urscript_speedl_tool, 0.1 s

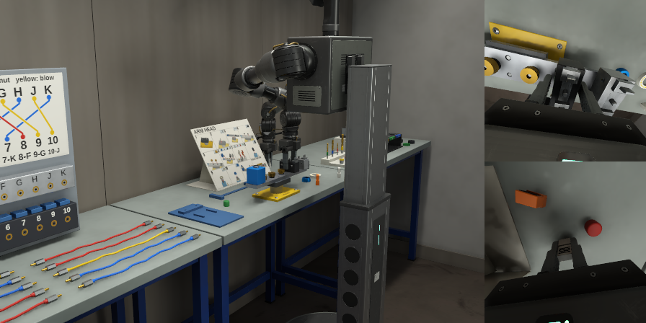R 132 592 2574, 0 100 0, 46 0 89, 21. L 203 503 2156, 0 100 0, 61 0 79, 52. Base. Camera 613, 0 22 98, 100 1 0

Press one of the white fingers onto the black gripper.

speedl(in_tool([-0.023, -0.003, -0.101, 0.01, -0.02, 0.03]), a=5) # right
rq_move(255) # right
speedl(in_tool([0.002, 0.001, -0.110, 0.00, 0.00, 0.00]), a=5) # left
rq_move(135) # left
set_base([0.000, 0.000, 0.00])
